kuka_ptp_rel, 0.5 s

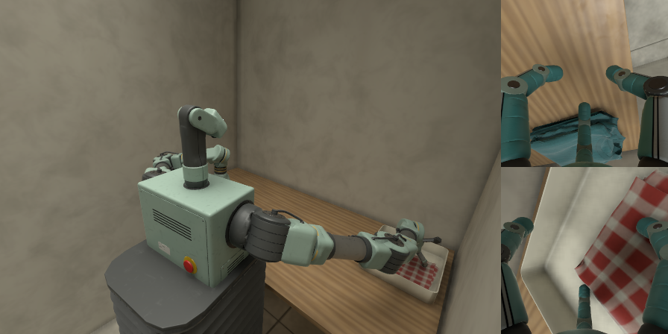R joints 66 45 -69 41 81 -42 -161, 726 -549 844, 67 -14 -73, -71 14 -69, 130, tips 0 -73 147, 64 37 146, -63 36 147. L joints 76 55 -68 124 136 -130 114, 406 260 960, 0 0 -100, -100 0 0, 60, tips 0 38 147, 33 -19 146, -32 -19 146. Torso joints 358. Base. Camera -363 -441 1531, 77 53 -36, 57 -82 2

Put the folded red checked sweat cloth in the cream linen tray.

R: PTP_REL {A1 -0.05, A2 0.40, A3 -1.14, A4 4.02, A5 -3.87, A6 -0.77, A7 6.41}
R: GRIP(129.4)
L: GRIP(59.3)
